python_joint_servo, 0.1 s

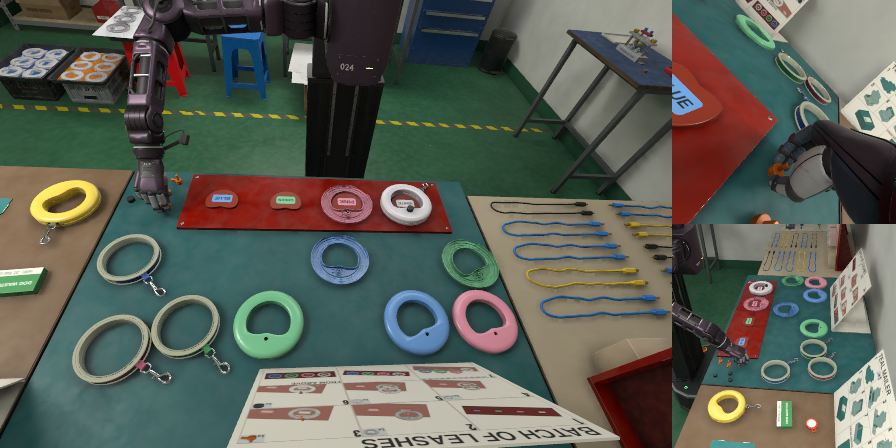R joints 84 87 -118 86 105 -20 -17, 420 -491 16, 0 0 -100, 100 7 0, 12, tips 13 29 104, 20 53 105, 6 53 105, -9 34 55, -18 33 49. Torso joints 646. Base. Camera 992 -151 648, -63 11 -77, 6 99 10
arm.servo_j([1.470, 1.525, -2.062, 1.492, 1.825, -0.343, -0.293])
arm.gripper.move(0.012)
arm.move_thumb(0.013, 0.029, 0.104)
arm.move_index(0.020, 0.053, 0.105)
arm.move_middle(0.006, 0.053, 0.105)
arm.move_ring(-0.009, 0.034, 0.055)
arm.move_little(-0.018, 0.033, 0.049)
torso.move(0.646)
base.move(0.000, 0.000, 0.000)

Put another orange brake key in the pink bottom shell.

arm.servo_j([1.479, 1.532, -2.054, 1.502, 1.803, -0.359, -0.274])
arm.gripper.move(0.000)
arm.move_thumb(0.013, 0.033, 0.103)
arm.move_index(0.020, 0.050, 0.105)
arm.move_middle(0.006, 0.050, 0.104)
arm.move_ring(-0.009, 0.034, 0.052)
arm.move_little(-0.017, 0.033, 0.048)
